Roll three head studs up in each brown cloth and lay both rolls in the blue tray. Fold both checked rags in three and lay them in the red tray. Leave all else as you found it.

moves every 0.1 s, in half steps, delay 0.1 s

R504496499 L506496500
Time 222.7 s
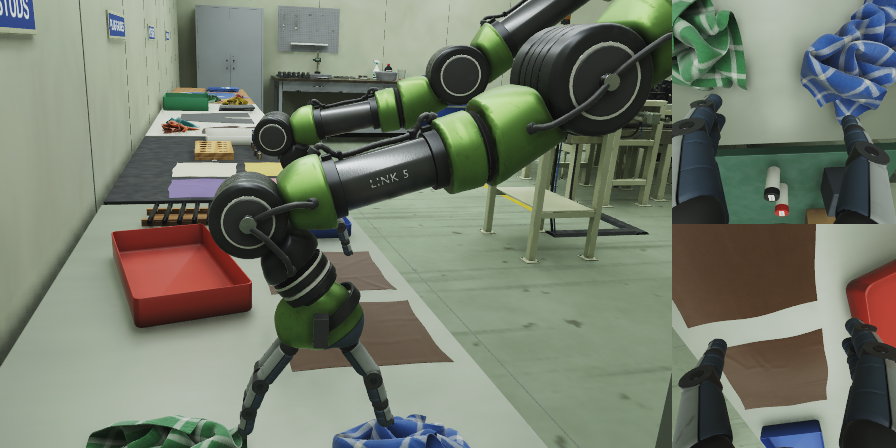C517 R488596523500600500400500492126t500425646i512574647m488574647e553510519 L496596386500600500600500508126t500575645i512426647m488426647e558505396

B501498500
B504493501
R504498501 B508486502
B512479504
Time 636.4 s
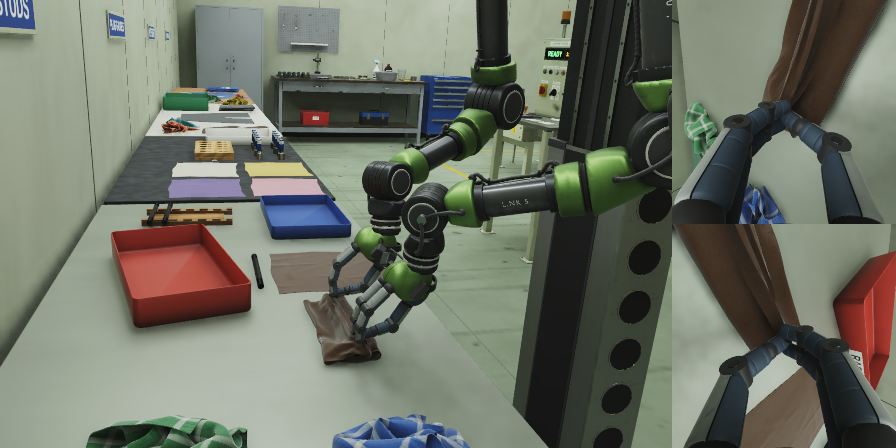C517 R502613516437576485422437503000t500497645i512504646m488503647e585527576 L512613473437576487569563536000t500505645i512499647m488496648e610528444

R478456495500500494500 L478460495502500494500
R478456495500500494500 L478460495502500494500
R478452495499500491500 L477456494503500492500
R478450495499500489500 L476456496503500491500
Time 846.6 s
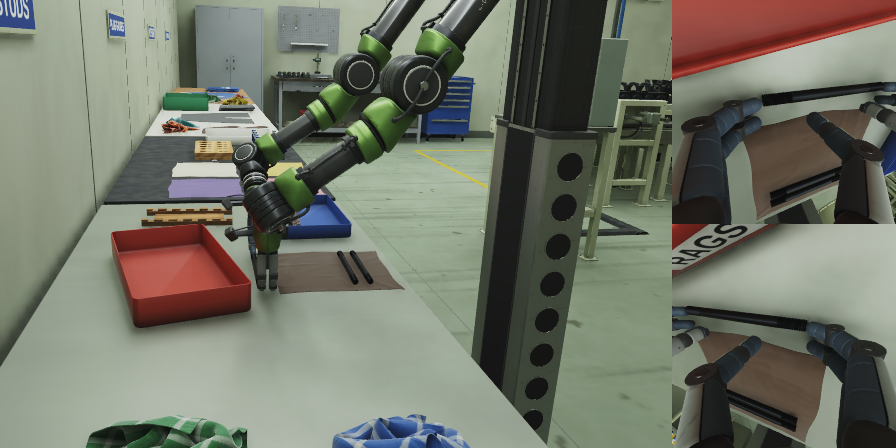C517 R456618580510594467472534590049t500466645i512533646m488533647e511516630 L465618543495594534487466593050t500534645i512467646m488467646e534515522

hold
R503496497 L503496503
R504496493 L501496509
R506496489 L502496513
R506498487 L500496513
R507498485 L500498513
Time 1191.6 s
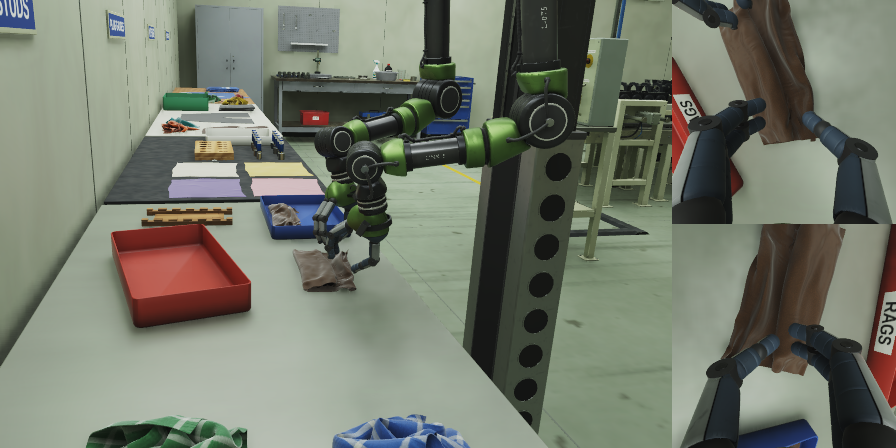C517 R497612586474588461422457455010t500487645i512513647m488514646e565530648 L507610549462585538581550469040t500529646i512472647m488472647e596529531

R521500486514522496500t500499500i500499500m500498500 L506492445495540509500
R522500484512522496500t500498501m500499501 L506492445496540507500
R521500482512522496500 L506492443496542507500
R519500481512520496500 L504494444495542509500
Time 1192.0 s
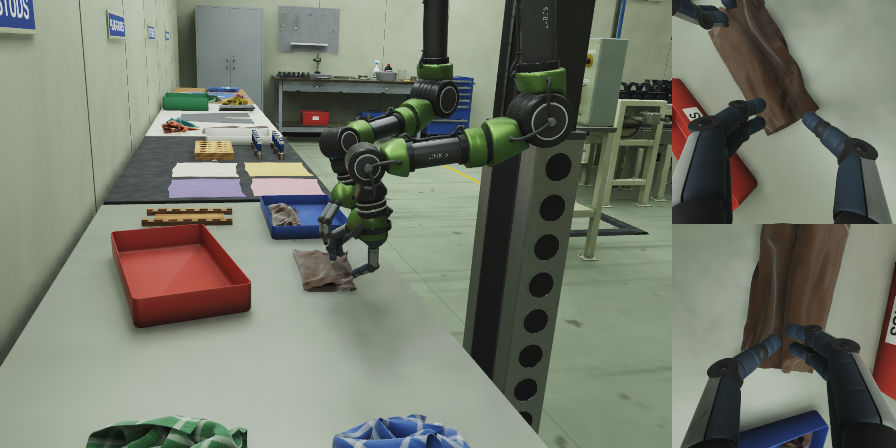C517 R500612584472592471416462461007t500488645i512512646m488512646e563530648 L507609541467584544570552451040t500529646i512472647m488472647e596529533

R515502480512520496500 L503496446495542509500
R514502482513518494500 L504498449497540509500
R513504481513516494500 L503500453497540509500
R513504479511516493500 L502502454499540510500
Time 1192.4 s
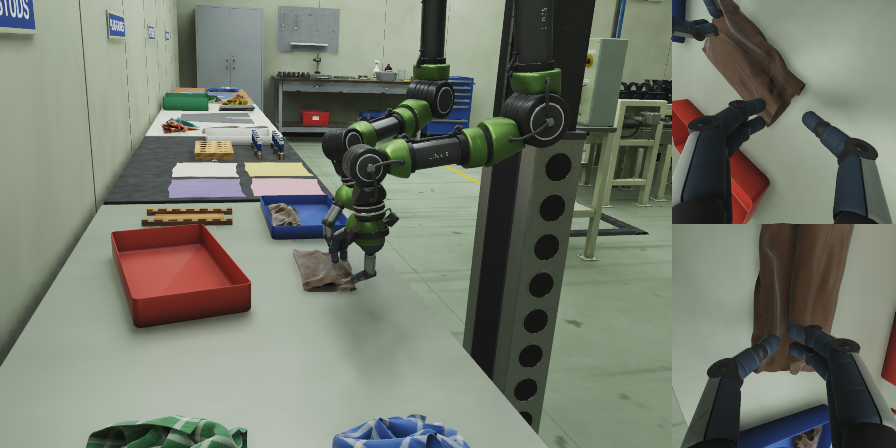C517 R503612581472594481411467468008t500487645i512512647m488512646e560531647 L508608533474583549554555436040t500529646i512472647m488472647e594530535

R512506477509514492500 L499504458499540510500
R512508477509514492500 L497508457499540510500
R508510475509514492500 L492510460501540511500
R508512475509514492500 L494514462501540511500
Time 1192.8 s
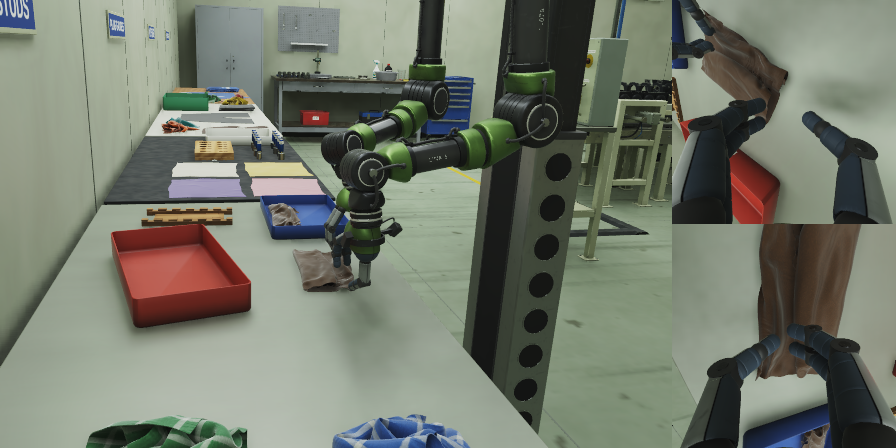C517 R504613577474596488408472473008t500487645i512512647m488512646e557531643 L507609526480582554536557426040t500529646i512472647m488472647e591530536

R506510477508512494500 L494512468501534511500
R506508481508510496500 L496510473499528508500
L497506484
hold
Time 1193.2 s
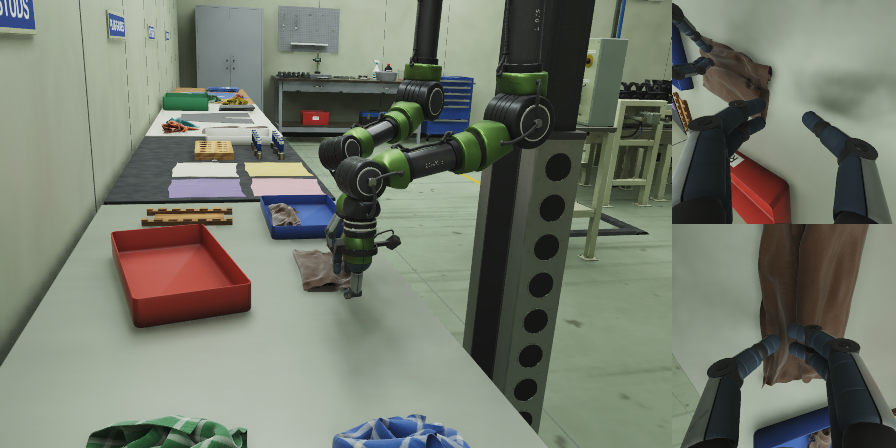C517 R505615574476597494405476478008t500487645i512512647m488512646e553531639 L506611521487581557519559422040t500529646i512472647m488472647e587531536

L501500498
hold
hold
R503502503
R505506504
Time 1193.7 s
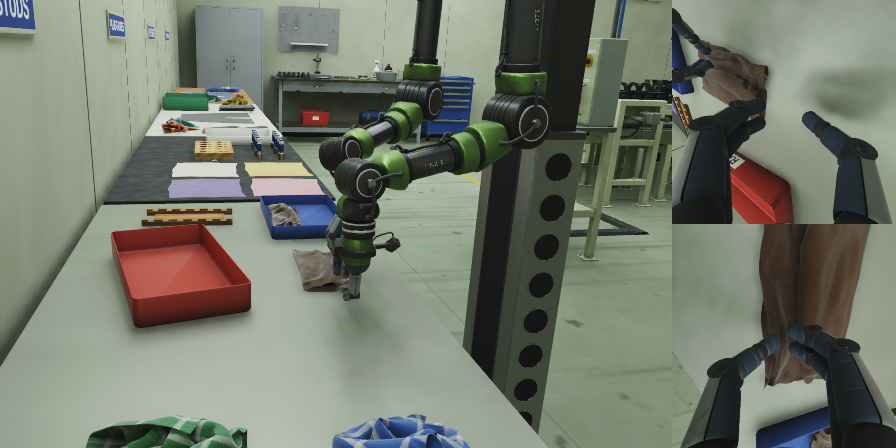C517 R505615574477597495405476479008t500487645i512512647m488512646e552531638 L506612520487581557517559421040t500529646i512472647m488472647e586531535

R508510507498500499500
R510514508
R508516507
R504518506
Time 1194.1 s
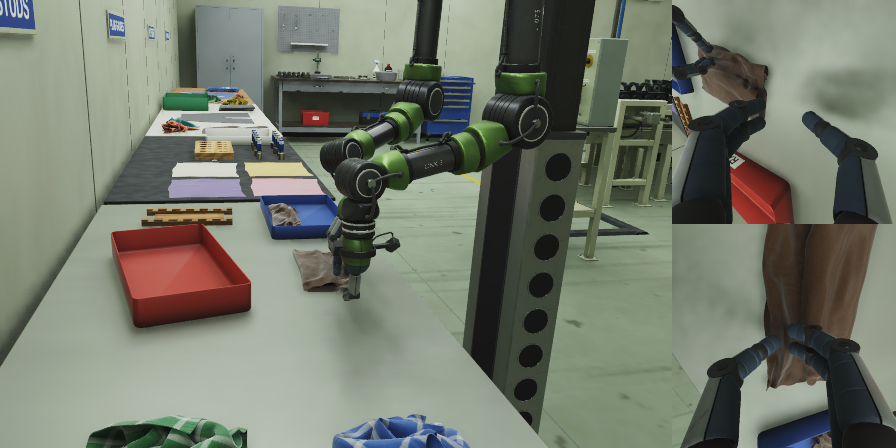C517 R506617574477597494405476479008t500487645i512512647m488512646e553531638 L506612520487581557517559421040t500529646i512472647m488472647e586531535

R503516503
R502512501
R502506501
hold
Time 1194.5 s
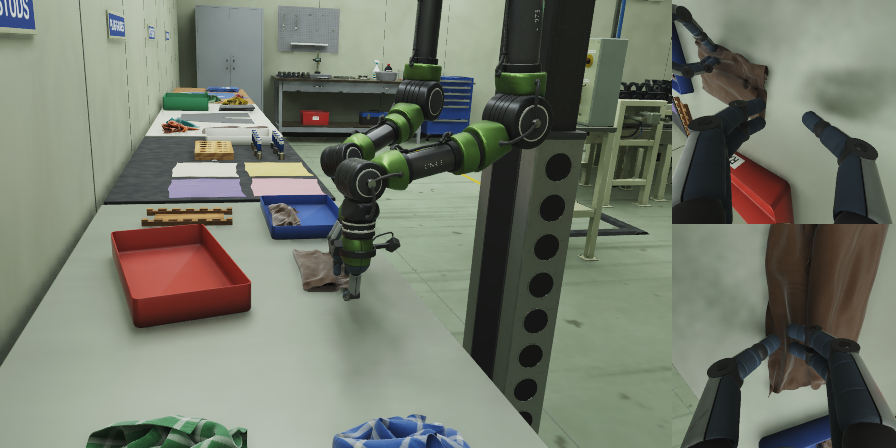C517 R507620575477597494405476479008t500487645i512512647m488512646e552531638 L506612520487581557517559421040t500529646i512472647m488472647e586531535

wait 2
R502500501
R502502501
hold
R502502501
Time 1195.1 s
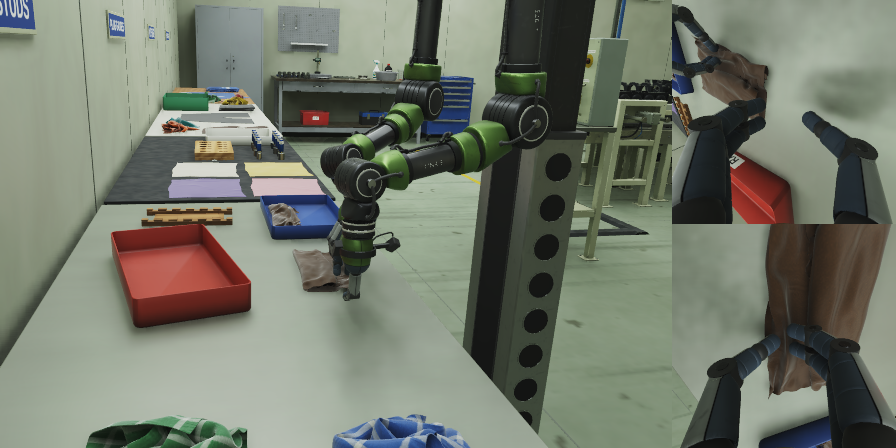C517 R507620575477597494405476479008t500487645i512512647m488512646e552531638 L506612520487581557517559421040t500529646i512472647m488472647e586531535

R502502501
R502502501
R504504501
R508504503
R511502504
R515500505t500498501
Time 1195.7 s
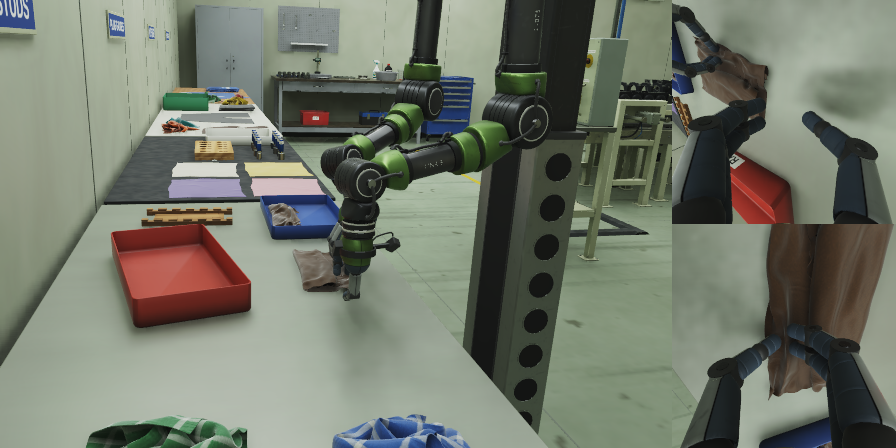C517 R507620575477597494405476479006t500489645i512512647m488512646e552531638 L506612520487581557517559421040t500529646i512472647m488472647e586531535

R517500506t500497501
R517502506
R517502506t500496501
R517502506
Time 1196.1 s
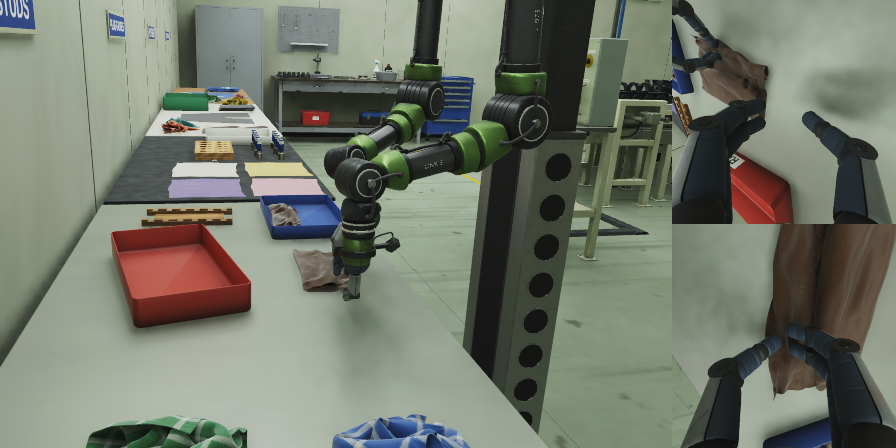C517 R509620575477597494405476479006t500489645i512512647m488512646e553531639 L506612520487581557517559421040t500529646i512472647m488472647e586531535

R517502506t500496502
R517502506t500496502
R515502505t500495502
hold
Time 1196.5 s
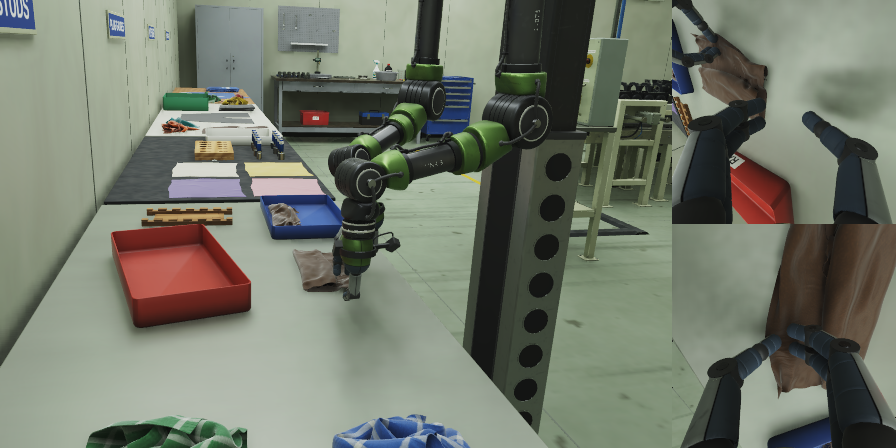C517 R511620576477597494405476479006t500488645i512512647m488512646e554531641 L506612520487581557517559421040t500529646i512472647m488472647e586531535

hold
hold
Rt500494502
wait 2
R501496503t500493502
R503490503
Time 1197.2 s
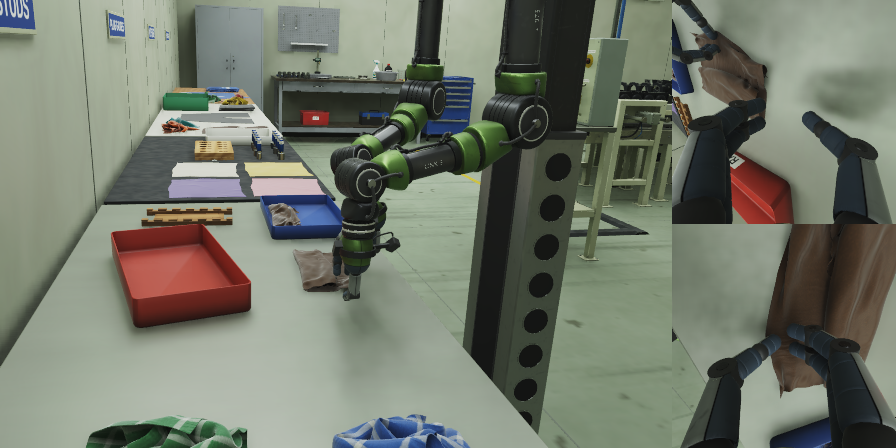C517 R512620576477597494405476479007t500488645i512512647m488512646e555531641 L506612520487581557517559421040t500529646i512472647m488472647e586531535

R503486503502502501500t500494502
R504482499t500496502
R502484486t500502500
R501488471t500504499
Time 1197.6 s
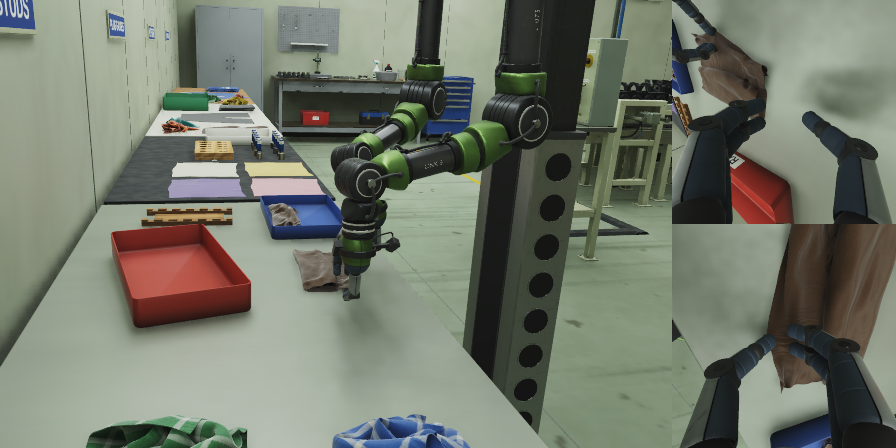C517 R512618576477597495405476480013t500482647i512512647m488512646e555531642 L506612520487581557517559421040t500529646i512472647m488472647e586531535

R500492449t500505498
R500494435
R499496428
R500496430
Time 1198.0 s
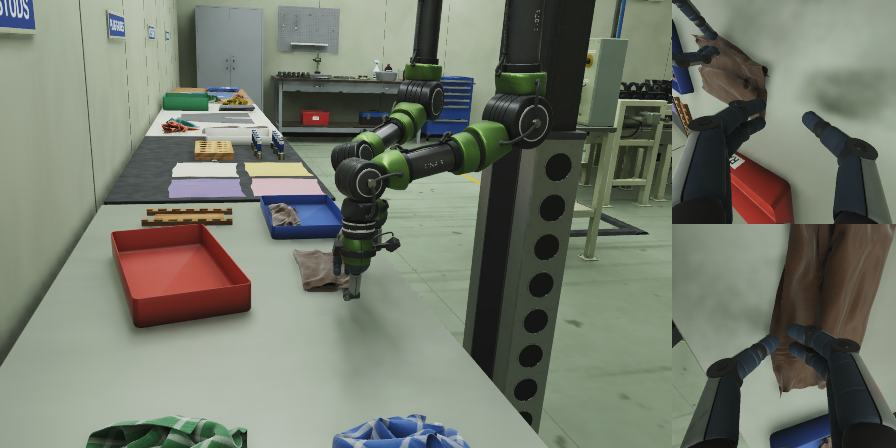C517 R512617570476597495405476480008t500486646i512512647m488512646e552531638 L506612520487581557517559421040t500529646i512472647m488472647e586531535

R500498448
R501500466
R501506484
R502512494
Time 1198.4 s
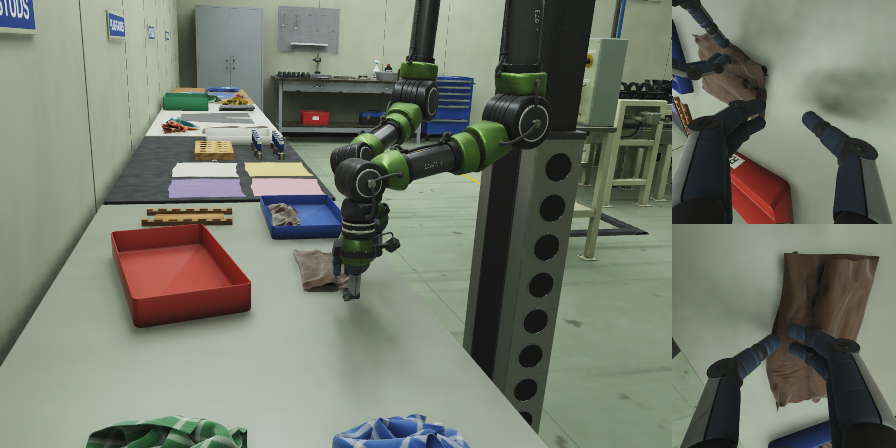C517 R512617560476597495405476480008t500487645i512512647m488512646e548531631 L506612520487581557517559421040t500529646i512472647m488472647e586531535

R503516499
R502514501
R502510501
hold
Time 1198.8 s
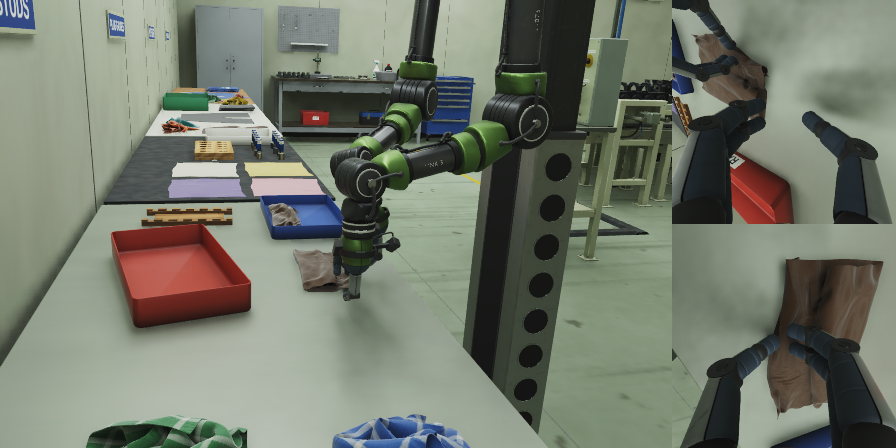C517 R512619560476597495405476480008t500487645i512512647m488512646e548530629 L506612520487581557517559421040t500529646i512472647m488472647e586531535

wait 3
R501500503
R501502503
hold
R502504501
